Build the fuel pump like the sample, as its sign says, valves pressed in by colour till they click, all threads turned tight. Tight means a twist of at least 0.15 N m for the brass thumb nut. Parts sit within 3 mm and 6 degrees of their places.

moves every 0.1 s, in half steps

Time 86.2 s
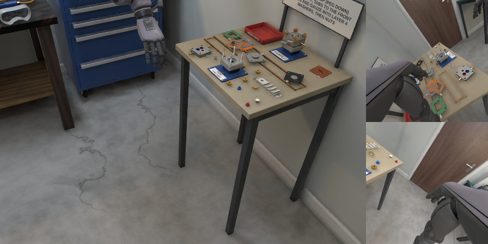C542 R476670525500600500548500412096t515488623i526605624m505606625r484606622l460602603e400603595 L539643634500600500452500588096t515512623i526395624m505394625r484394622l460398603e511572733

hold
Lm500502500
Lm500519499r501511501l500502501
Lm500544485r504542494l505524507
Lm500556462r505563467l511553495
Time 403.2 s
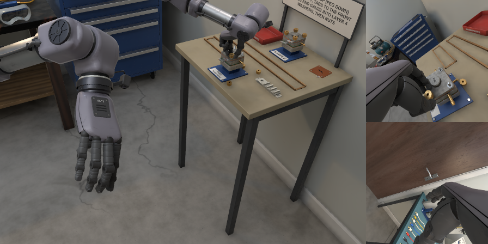C542 R456631356464587466556490418096t515488623i526605624m505606625r484606622l460602603e378603402 L549678544500600500550500413019t515471624i522437625m505437625r489460566l473462559e485610540

L498502498500596500500t500496500i500505500m500505500
L498502498500616500500t500496500i500500499m500500499
L500500498500618500500t501490497i499507498m500504498r500500499
L500500498500620498500t502479492i499512495m500509495r500500497l500500497
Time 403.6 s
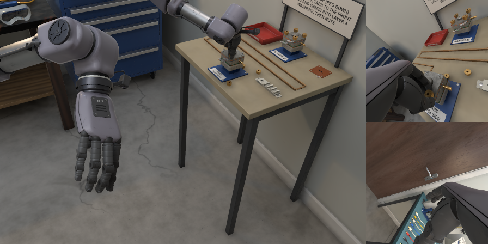C542 R456631356464587466556490418096t515488623i526605624m505606625r484606622l460602603e378603402 L549678544499600500477500403013t515467624i522438625m505439625r489460565l473462559e468610545

L500498500500622498500t503472487i499518493m500514493
L500498500498620498500r500500497
L500498500498618498500t503473488m500513494r500500497l500500498
L500498500498620498500i499516494l500500498
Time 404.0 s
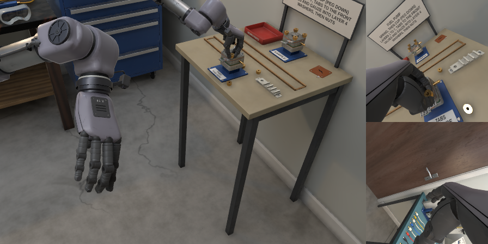C542 R456631356464587466556490418096t515488623i526605624m505606625r484606622l460602603e378603401 L548678544500600500411500454010t515465623i522440625m505441624r489460562l473462556e456602563

L500498498498618500500r500500497l500500498
L500498498498604500500
L500498500498592498500r500499497l500499498
L500498498498582498500
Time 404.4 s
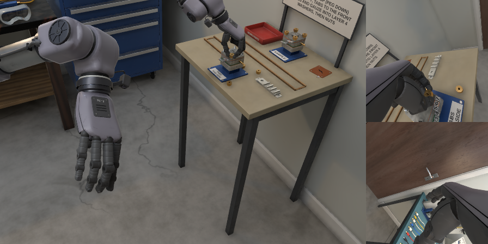C542 R456631357464587466556490418096t515488623i526605624m505606625r484606622l460602603e378603401 L548678544500600500404500529010t514465624i522440625m505441624r488459559l473462554e460591579

L500498498498576500500
L500498500500572502500r500499498l500499498
L500498500500572502500
L500500500500574502500
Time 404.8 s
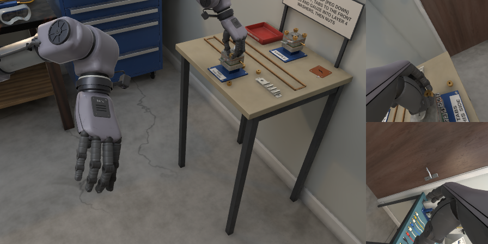C542 R456631356464587466556490418096t515488623i526605624m505606625r484606622l460602603e378603402 L548678544500600500432500574010t514465624i522440625m505441624r488458556l472461551e472582588

L500498498500576502500
L500498498500578502500
L500498498498590502500
L500498498498608502500
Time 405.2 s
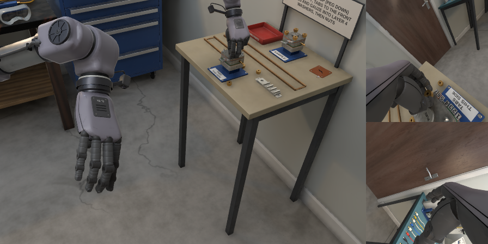C542 R456631356464587466556490418096t515488623i526605624m505606625r484606622l460602603e378603402 L548678544501600501475499597010t514465624i522441625m505441624r488458556l472460551e486580588

L500498498498618502500
L500498498500618502500
L500498498502620502500
L500498498502620502500
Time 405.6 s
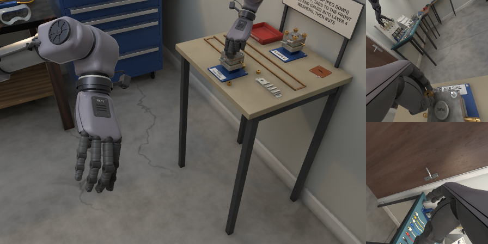C542 R456631356464587465556490418096t515488623i526605624m505606625r484606622l460602603e378604402 L548678544502600499564500577010t515466624i522440625m505441624r488458556l472460551e497592572

L500498498502618504500
L500498498504620504500
L500498498504584502500
L498498498504540502500
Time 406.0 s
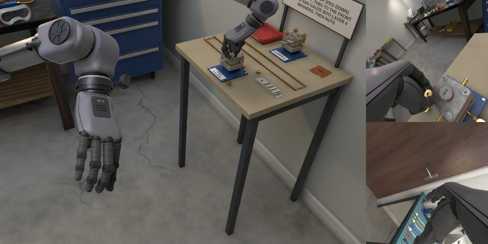C542 R456631356464587465556490418096t515488623i526605624m505606625r484606622l460602603e378604402 L549678544501600499599499511010t515466624i522440625m505442624r488458556l472460551e500601554

L498498498
hold
Lt503474489i499515495m500510496r500499500l500499500
L498498500502498502500t501488496i499507498m500505498
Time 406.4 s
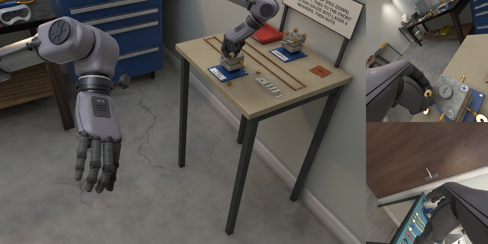C542 R456631356464587466556490418096t515488623i526605624m505606625r484606622l460602603e378603402 L549678544500600500600500506010t515466624i522440625m505441625r488457556l472460551e500602552

L500498502500496502500t500501500i500500499m500500499r500501500l500501500
L500498502500490500500i500499500m500500499r500501500l500501500
L500496502502484500500m500499500
L500496502502454500500t500500499i500499500
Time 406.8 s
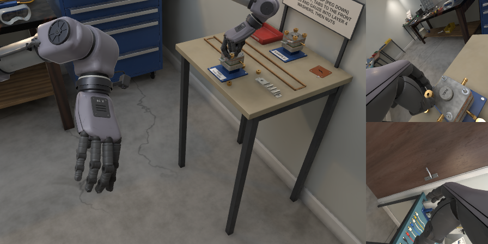C542 R456631356464587466556490418096t515488623i526605624m505606625r484606622l460602603e378603402 L549678544500600500599500516015t515468624i522438626m505439625r488458556l472461551e501601554

L498498502500414500500t500501500i500499500m500499500
L498498502500388500500t500502499i500498499m500498499
L498498500498380500500t500502500m500498499
L498498498498382500500m500499499
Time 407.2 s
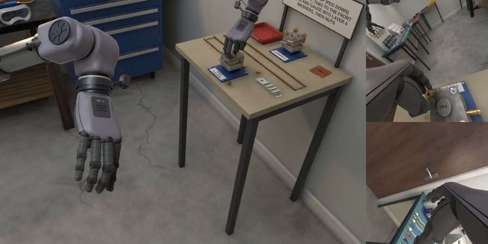C542 R456631356464587466556490418096t515488623i526605624m505606625r484606622l460602603e378603401 L549678544500600501559499581018t515470623i522436625m505437624r488458556l472461551e498593570

L498498500498380500500r500500502l500500501
L498500500498380500500m500499501r500501505l500501504
L498500500498382498500r500502506
L498500498498396498500t500500501r500502506l500501505
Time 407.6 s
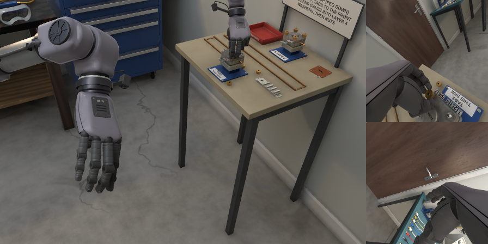C542 R456631356464587466556490418096t515488623i526605624m505606625r484606622l460602603e378603401 L548678544499600501478499597020t515471624i522436625m505436625r489460561l473462555e487580587

L498500498498414498500r500501505l500501505
L500500498500424498500r500500504
L500500498500428498500
L500500496500428498500l500500501
